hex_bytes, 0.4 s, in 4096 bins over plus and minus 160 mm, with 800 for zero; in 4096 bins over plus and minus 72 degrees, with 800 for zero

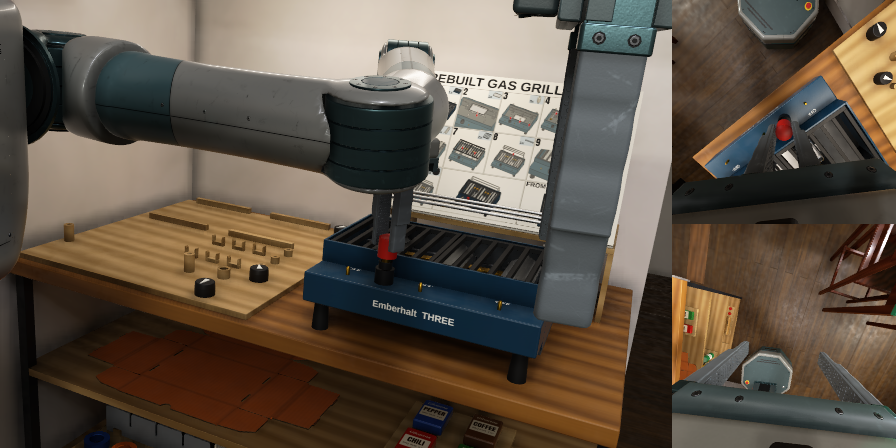R 133 107 350, 0 100 0, -30 0 -96, 128. L 103 298 979, 0 100 0, -58 0 81, 29. Base. Camera 468, 2 27 96, 100 -8 0

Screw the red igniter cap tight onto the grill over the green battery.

8008008008008008000007FA801868800800800DA0800800800
